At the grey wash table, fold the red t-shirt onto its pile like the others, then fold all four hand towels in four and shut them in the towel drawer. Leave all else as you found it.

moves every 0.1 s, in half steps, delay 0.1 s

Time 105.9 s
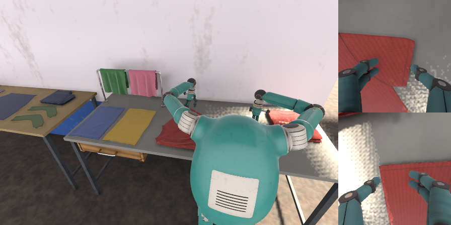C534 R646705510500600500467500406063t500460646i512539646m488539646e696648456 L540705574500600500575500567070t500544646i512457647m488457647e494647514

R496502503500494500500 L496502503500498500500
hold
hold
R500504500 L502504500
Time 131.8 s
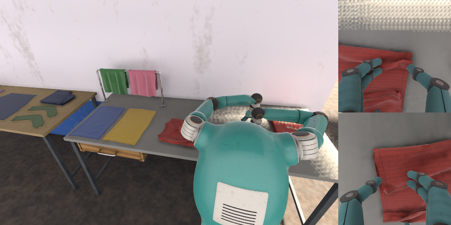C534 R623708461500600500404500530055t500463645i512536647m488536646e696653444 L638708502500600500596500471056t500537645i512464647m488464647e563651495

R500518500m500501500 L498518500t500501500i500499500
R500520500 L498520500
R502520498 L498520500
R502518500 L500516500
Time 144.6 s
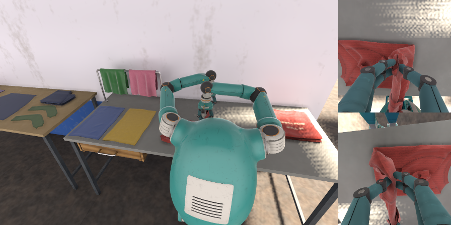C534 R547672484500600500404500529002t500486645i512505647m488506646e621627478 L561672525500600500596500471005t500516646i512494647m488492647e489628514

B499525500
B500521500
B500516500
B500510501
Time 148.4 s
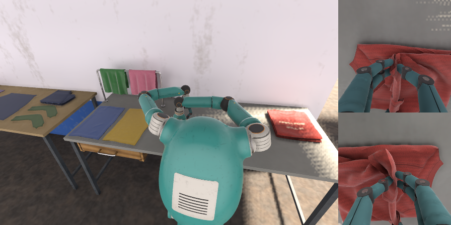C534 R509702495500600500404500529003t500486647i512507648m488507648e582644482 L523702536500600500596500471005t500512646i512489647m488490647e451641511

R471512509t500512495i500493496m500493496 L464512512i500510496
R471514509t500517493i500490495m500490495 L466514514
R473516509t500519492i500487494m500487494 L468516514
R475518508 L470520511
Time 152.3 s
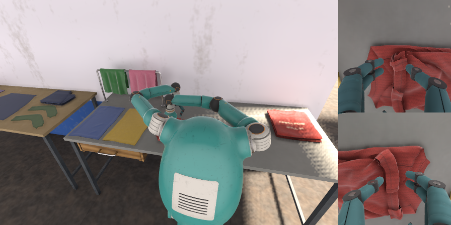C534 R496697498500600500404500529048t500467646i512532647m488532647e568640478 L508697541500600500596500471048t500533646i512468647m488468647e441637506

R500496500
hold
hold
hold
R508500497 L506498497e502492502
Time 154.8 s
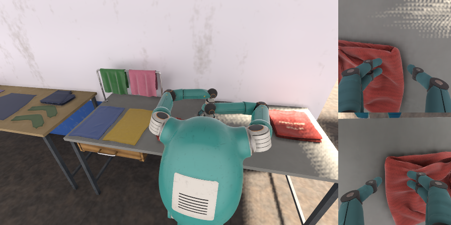C534 R549704477485599504405485527054t500464646i512535647m488535647e632650474 L561704525485599504595516473054t500536645i512465647m488465646e495643517

hold
R498504500 L498504500
R500510500 L498510500
R500516500 L496516501500498500500
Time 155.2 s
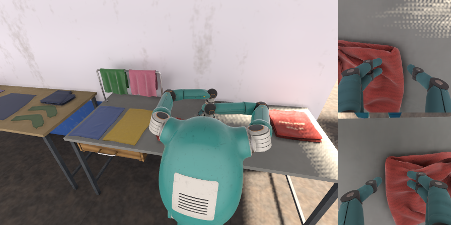C534 R549705477485599504405485527054t500464646i512535647m488535647e632651474 L561705525485599504595515473054t500536645i512465647m488465646e495644517

R500520500500502502500 L494520501500496500500
R498522500 L494522501500496500500
R500524498500502500500e500508500 L496522501500496500500
R500524498500504500500 L496522501500496500500
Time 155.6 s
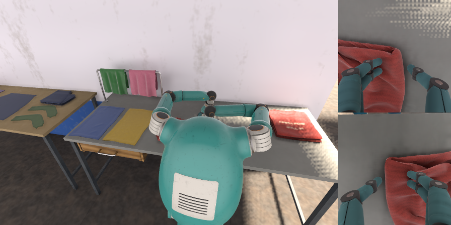C534 R549710476485599504406484529054t500464646i512535647m488535647e632654473 L560710525485599503596515476054t500536645i512465647m488465646e494646517

R500520500 L494522501
R498516500 L496518503502498500500
R498512500 L496512503
L498506500
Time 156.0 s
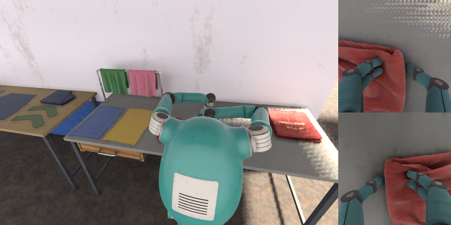C534 R548713477485599504406484530054t500464646i512535647m488535647e632656473 L559713525485599504596515477054t500536645i512465647m488465646e493649517

hold
hold
Li500499500
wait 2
R500504500 L500502500
R500506500 L500506500
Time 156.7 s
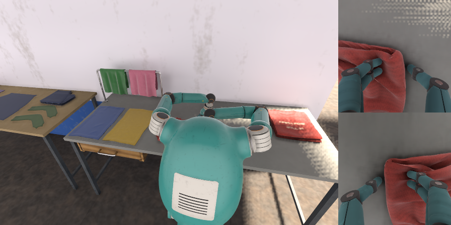C534 R548714476485599504406484530054t500464646i512535647m488535647e632656473 L559714525485599504596515477054t500536645i512465647m488465646e493649517

R500506500 L498508500
R500504500 L498506500
R498506500 L498508500
Lt500501500
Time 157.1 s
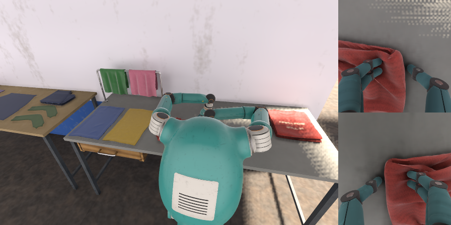C534 R548714476485599504406484530055t500463646i512535647m488535647e632657473 L559714525486599504596515477054t500536645i512465647m488465646e493649517

R500506500
Ri500501500m500501500
Lt500502501
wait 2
Rt500505500i500495500m500495500 Lt500496500i500505500m500505500
Lt500495500
Ri500495500m500495500 L498506500i500505500m500505500
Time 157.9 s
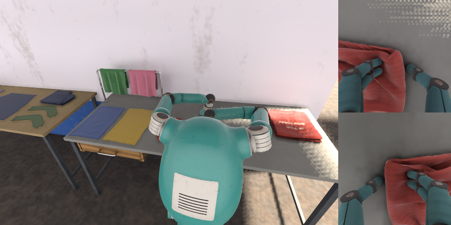C534 R548715476485599504406485530050t500466645i512533647m488533647e631657473 L559714525486599504596515477050t500534645i512467647m488467647e493649517

Rt500505500i500495500m500495500 Lt500495500i500505500m500505500
Rt500505500i500495500m500495500 Lt500495500i500505500m500505500
Ri500495500m500495500 Li500505500m500505500
Rt500505500i500495500m500495500 Lt500495500i500505500m500505500
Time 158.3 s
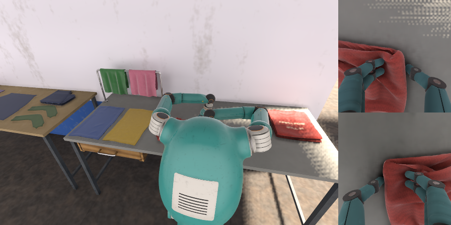C534 R548715476485599504406484530042t500470645i512529647m488529647e631657473 L559715525486599504596515477042t500530645i512471647m488471647e493649517

R500504500t500505500i500495500m500495500 L498506500t500495500i500505500m500505500
R500506500i500494500m500494500 Li500505500m500505500
Rt500504500i500494500m500494500 Lt500496500i500506500m500505500
Rt500504501i500494500m500494500 L500506500t500496500m500506500
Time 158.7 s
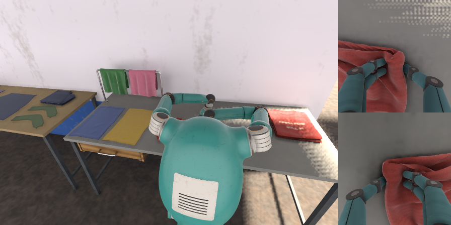C534 R548715476484599504406484530033t500475645i512525647m488525647e632657473 L559715525485599504596515478033t500525645i512474647m488475647e493649517

Rt500504500i500494499m500494499 L500508500t500496501i500506500
R502506500498502498500t500505500i500493499m500494499 Lt500496500i500506499m500506499
Rt500506499i500493499m500494499 Lt500495500i500506499m500506499
Rt500506500 L500506500t500494500i500506500m500506500
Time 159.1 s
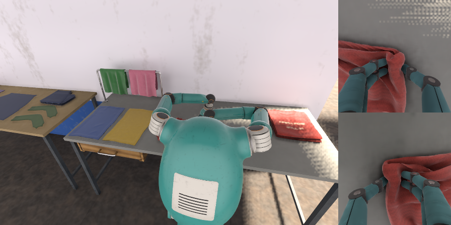C534 R548715476485599504406484531026t500478646i512521647m488521647e631657473 L559715525485599504596516478026t500521646i512478647m488478647e493649517

Rt500506500i500494500m500495500 L500506500
Rt500505500i500494500m500495500 Lt500495500i500506500m500506500
Rt500506500i500494500m500494500 Lt500494499i500507499m500507499
R502508500t500506499i500498499m500493499 Lt500494499i500507499m500508499
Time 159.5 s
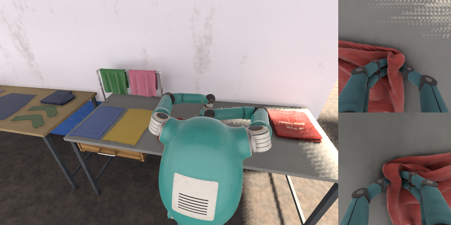C534 R548715476484599504406484531019t500483646i512519648m488520647e631657473 L559715525485599504596516478018t500516646i512480647m488480648e493649517

Rt500507499m500496499 Lt500494499i500507499m500504499
R504508499t500507499m500498499 Lt500495500i500502499m500502499
Lt500495500m500501499
Rt500505500 Lt500495500
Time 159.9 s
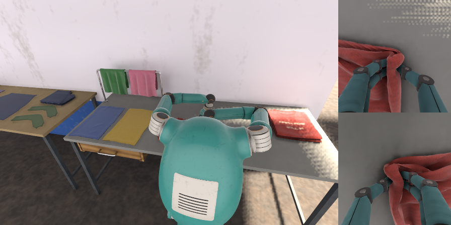C534 R548715476484599504406484531013t500489646i512519647m488520647e632657473 L559715525485599504596516478012t500511646i512482647m488482647e493649517

R502506500t500505500i500498499m500498499 L502506500t500494500i500501500
Rt500505500 Lt500494500i500501500m500501500
Rt500506499i500498499 Lt500497499
Rt500505497i500495498m500494498 Lt500491496i500507498m500508498
Rt500511494i500489497m500489497 Lt500486492i500513496m500513496
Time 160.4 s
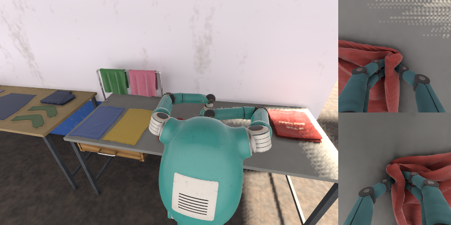C534 R548715476484599504406484531009t500494645i512520646m488520647e631657473 L559714525485599504596516477008t500506646i512481647m488481647e493649517

Rt500515491i500485495m500485495 Lt500483491i500516495m500516495
R502506500 Lt500484491m500515495
L498508500
R502506500
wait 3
R502508500
hold
R502506500
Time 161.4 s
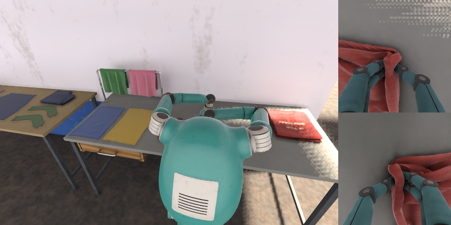C534 R548715477484599504406484531005t500495644i512518646m488517646e632657473 L559715525485599504596516477005t500505645i512483646m488482647e493649517

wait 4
R500504500 L498504502
R500500500 L498500502
R498494500 L496496503
R494488501 L492490501
R492482501500498500500 L490480502
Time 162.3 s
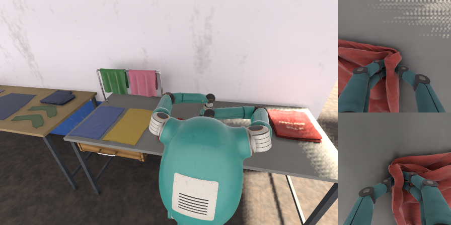C534 R547713477485599504406484531004t500496644i512517646m488517646e631656473 L558713526485599504596516478005t500505645i512484646m488483647e492648517

R490476502 L492474503
R489470504 L492470503
R487464504 L489466504
R485460505 L485462505
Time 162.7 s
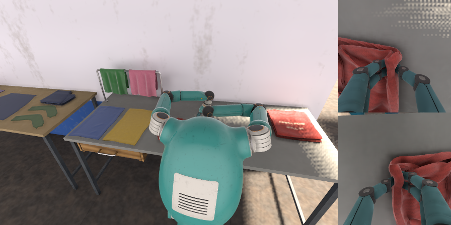C534 R545705478485599504406484530004t500496644i512517646m488517646e628652475 L556705526485599504596516478005t500505645i512484646m488483647e490645517

R483458505500498500500 L483458505
R481456505500496498500 L479454508
R477454508500496498500 L475452508498498498500
R473448509500496498500 L469450509498496498500
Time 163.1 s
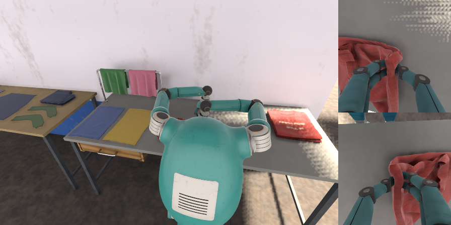C534 R541697479485599503405485528004t500496644i512517646m488517646e623646478 L551696528486599504596515478005t500505645i512484646m488483647e485640518

R471446509499494496500 L464446512499496496500
R468444512499490494500 L460442515499494494500
R468442512499490494500 L454442514497492494500
R470442511499488492500 L454442516497490494500
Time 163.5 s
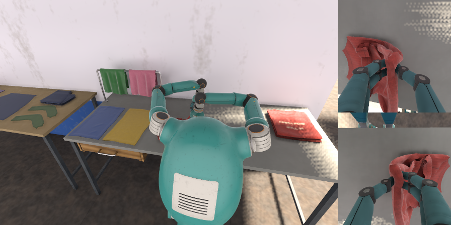C534 R534684481489599502403489522004t500496644i512517646m488517646e614637481 L542684531489599502598511483005t500505645i512484646m488483647e475633517

R474444513499486492500 L456444516499488492500e451460488
R480446512499486492500 L460446515498488490500e451452484
R486446511498486490500 L464446512498488490500
R492448510498484490500 L470448511499488492500
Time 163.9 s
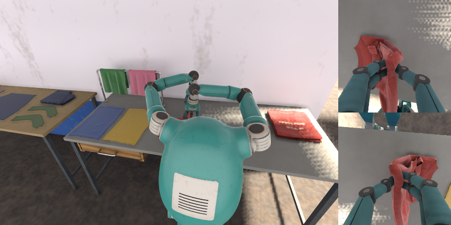C534 R529670484497600500401497510004t500496644i512517646m488517646e605628482 L533670534497600500600503493004t500505645i512484646m488483647e464625514

R499450508500484490500e481448493 L478450512498486490500
R505452507500484488500e485430486 L483452509500486490500
R512452508500484488500e489432484 L487452506500486490500
R516450509500482488500e491436481 L487452506500484486500
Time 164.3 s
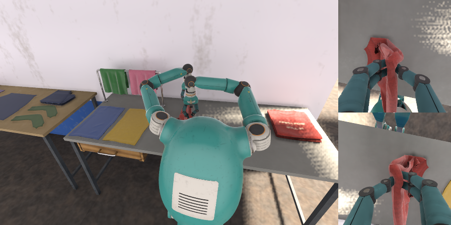C534 R530660486504600500400504499004t500496644i512517646m488517646e601615479 L530660536504600500600496502004t500505645i512484646m488483647e459621511

R520452511502480486500e490440479 L487454508500480486500e482486491
R520452511503478483500e486438476 L485452509501478484500e471488485
R522458512501478482500e486446476 L483458507503478483500e467490483
R521452515503478481500e485442472 L483450507505478481500
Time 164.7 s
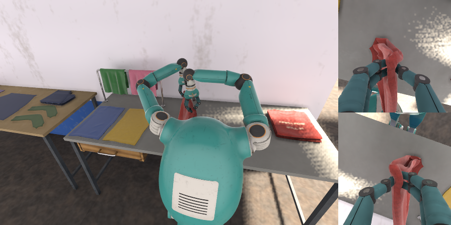C534 R536649489518598503404518481004t500496644i512517646m488517646e598602474 L526649538518598504596482519004t500505645i512484646m488484646e452618508

R523456514505476481500e487444470 L483456507505476481500
R525458518507474481500e489452471 L483460507505476481500
R525458518507476481500e489456471 L485460505505476481500
R526460520507476481500e491456469 L487460504507474483500
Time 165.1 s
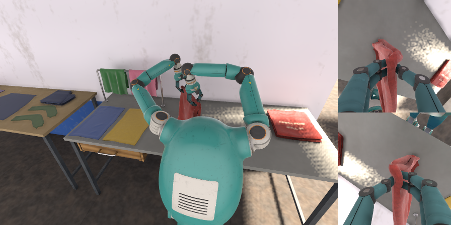C534 R541640492529595511411531466004t500496644i512517646m488517646e596591468 L523640539529595510589469534004t500505645i512484646m488484646e444616503

R526464522509474480500e496468476 L486464502509474482500
R526466522509474482500e502480486 L486466502509474482500
R526468524509476482500 L489468504509476482500
R526472524509476484500 L492472503509476484500
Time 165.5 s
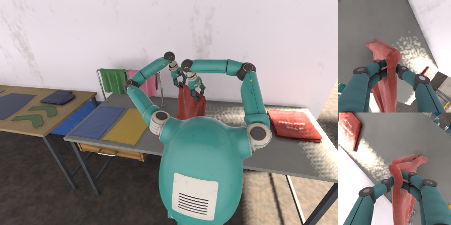C534 R548632499540588525426547451004t500496644i512517646m488517646e596585464 L521632541539588525574453549004t500505645i512484646m488484646e437614498

R525474524512476486500 L494476503510476486500
R527474526512478486500 L496476503512478486500
R531476527512478486500 L500476502512478486500
R535478526512478488500 L506478501512478488500
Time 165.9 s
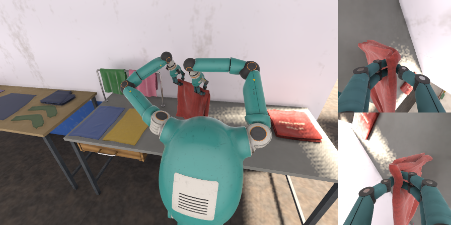C534 R554626505543581540441558444004t500496644i512516645m488517646e600583462 L520626541543581540559442556004t500505645i512484646m488484646e433613494

R539478528512478488500 L513478502512478488500
R544480529512478488500 L516478501512478488500
R546480529512478488500 L520478501512478490500
R548480530512478490500e551496481 L525480502512478490500
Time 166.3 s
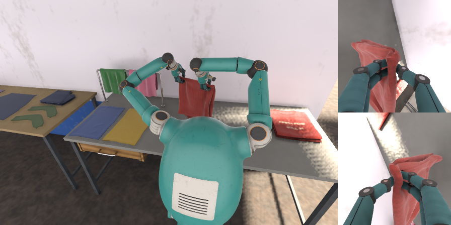C534 R563622511542574552455567441004t500496644i512516645m488517646e610582460 L524622542542574552546433559004t500505645i512484646m488484646e434612494

R550482530515478491500e555498478 L529482501513478492500
R550484530515480491500 L531486501513480492500
R548484528513482492500 L531486501513480492500
R545488527511482492500 L529490501513482494500
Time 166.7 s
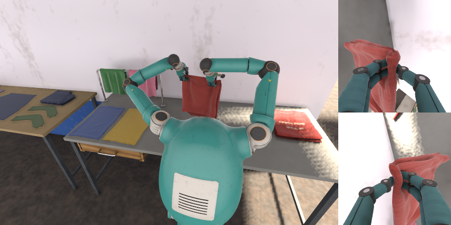C534 R574618519536565567470576443004t500496644i512516645m488517646e622583455 L531618543536565567530424558004t500505645i512484646m488484646e440610498

R543490525511484494500 L531490501511484494500
R539492524510486496500 L529492501510484496500
R536492522510486496500e545522490 L525494502510486496500
R532494519510488496500 L522494500510488496500
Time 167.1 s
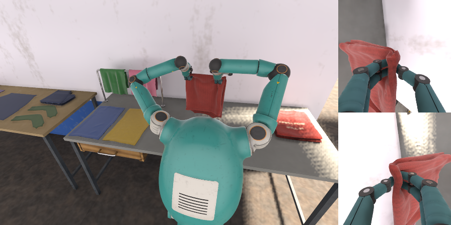C534 R583616524531558575479581446004t500496644i512516645m488516646e633587452 L537616543530559575522419554004t500505645i512484646m488484646e447608502

R527496518508490497500 L520496501508488497500
R523496514506490497500 L518498501506490497500
R520498513506492497500 L516498499506494499500e523488504
R516498509506494499500 L512496500506494499500
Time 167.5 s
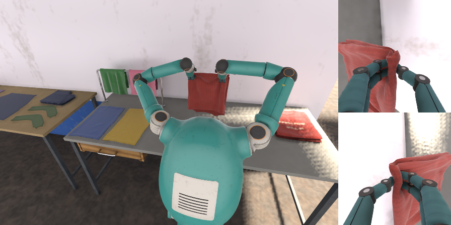C534 R588616527527554580484584448004t500496644i512516645m488516646e639590450 L540616543526554580517416552004t500505645i512484646m488484646e453606504

R514498508504496499500 L510498500
R509498507502496500500 L506500501502496500500
R505500503 L504500499
hold
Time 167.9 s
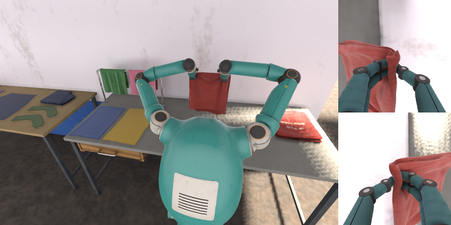C534 R589615528525553581485585449004t500496644i512516645m488516646e642591449 L542615543524553581515415551004t500505645i512484646m488484646e456606505

R500500500 L500500500
hold
hold
hold
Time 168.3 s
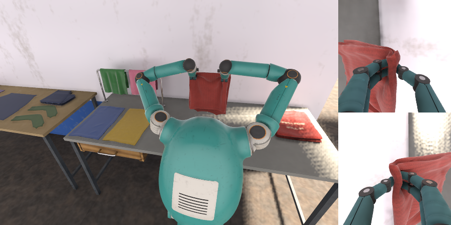C534 R589615528525553581485585449004t500496644i512516645m488516646e642591449 L542616543524553581515415551004t500505645i512484646m488484646e456606505

hold
hold
hold
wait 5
B500498500
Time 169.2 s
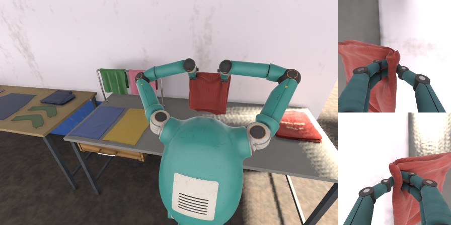C534 R589615528525553581485585449004t500496644i512516645m488516646e642591449 L542616543524553581515415551004t500505645i512484646m488484646e456606505

B500496500
B500493500
B500490501
B501487501
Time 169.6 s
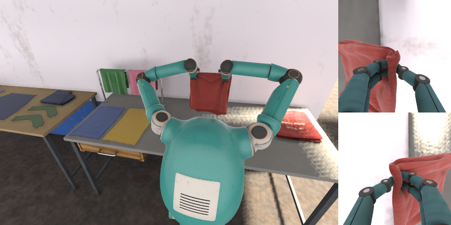C534 R592615527525553581485585449004t500496644i512516645m488516646e644591448 L545616542524553581515415551004t500505645i512484646m488484646e459606504

B501484501
B500481501
B500479501
B501477501
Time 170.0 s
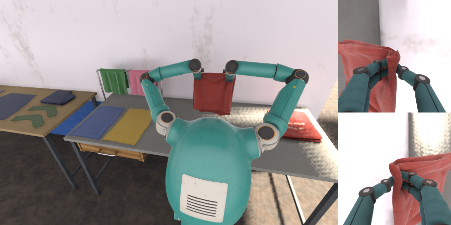C534 R599615526524553581485585449004t500496644i512516645m488516646e652591446 L552616540524553581515415551004t500505645i512484646m488484646e466606502

B501474501
B501472502
B501470502
B501468502
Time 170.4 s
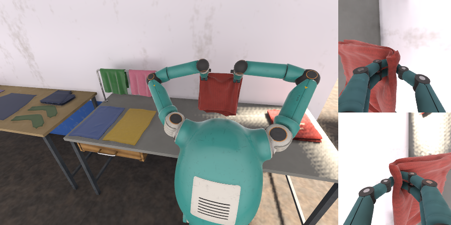C534 R612615522524553581485585449004t500496644i512516645m488516646e664591444 L565616537523553581515415551004t500505645i512484646m488484646e477606498

B501466502
B501465502
B501464502
B501463502
